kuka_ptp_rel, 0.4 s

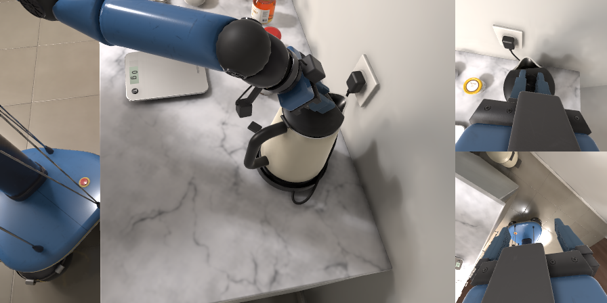R joints 0 49 65 0 -114 0, 683 -215 1144, 0 0 -100, 0 -100 0, 94. L joints 12 54 44 -28 -61 38, 815 461 1156, 50 52 -69, 71 -71 -2, 23. Torso joints 817. Camera 861 63 1645, -23 38 -90, 82 57 3

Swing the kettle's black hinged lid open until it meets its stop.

R: PTP_REL {A1 0.00, A2 -0.04, A3 0.09, A4 0.00, A5 -0.05, A6 0.00}
L: PTP_REL {A1 -3.86, A2 -4.79, A3 9.23, A4 -11.95, A5 -2.46, A6 2.19}
L: GRIP(19.8)
